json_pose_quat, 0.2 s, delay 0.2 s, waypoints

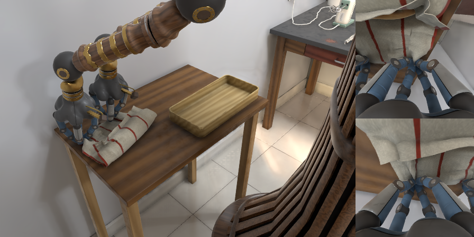R 713 24 22, 17 -2 -98, 79 61 12, 1, tips 0 -9 181, 15 3 180, 1 11 183, -11 1 184. L 738 176 27, 17 -3 -98, -60 79 -13, 0, tips 0 12 181, 14 -1 180, 1 -7 182, -11 1 181. Base. Camera 123 756 679, 31 -73 -61, -93 -37 -4
{"right": {"position": [0.713, 0.024, 0.022], "rotation": [0.083, 0.442, 0.893, 0.027], "gripper": 0.001, "thumb": [0.000, -0.009, 0.181], "index": [0.015, 0.003, 0.180], "middle": [0.001, 0.011, 0.183], "ring": [-0.011, 0.001, 0.184]}, "left": {"position": [0.738, 0.176, 0.027], "rotation": [0.077, -0.321, 0.943, -0.040], "gripper": 0.000, "thumb": [0.000, 0.012, 0.181], "index": [0.014, -0.001, 0.180], "middle": [0.001, -0.007, 0.182], "ring": [-0.011, 0.001, 0.181]}, "base": [0.000, 0.000, 0.000]}

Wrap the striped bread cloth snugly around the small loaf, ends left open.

{"right": {"position": [0.703, 0.026, 0.039], "rotation": [0.082, 0.443, 0.892, 0.027], "gripper": 0.000, "thumb": [0.000, -0.001, 0.177], "index": [0.004, 0.000, 0.176], "middle": [0.000, 0.000, 0.175], "ring": [0.004, 0.000, 0.177]}, "left": {"position": [0.728, 0.177, 0.042], "thumb": [0.000, 0.004, 0.177], "index": [0.006, 0.000, 0.176], "middle": [0.000, 0.002, 0.178], "ring": [0.000, 0.000, 0.175]}, "base": [0.000, 0.000, 0.001]}
